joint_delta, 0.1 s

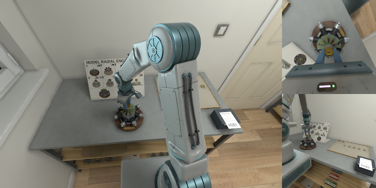R joints -11 28 16 115 -12 38 158, 472 187 150, 0 1 -100, -84 54 0, 26. Torso joints 518. Base. Head -5 48. Camera 2 143 767, 67 -6 -74, -9 -100 0

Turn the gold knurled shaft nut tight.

R500500500500500500500490 B500500500
